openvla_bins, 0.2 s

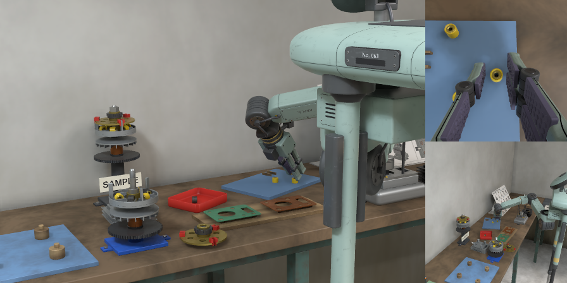R 234 83 2051, 45 65 61, 72 14 -68, 27. Base. Camera 1377, -3 -98 -21

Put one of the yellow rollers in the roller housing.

128 134 129 128 128 128 56 128 128 128
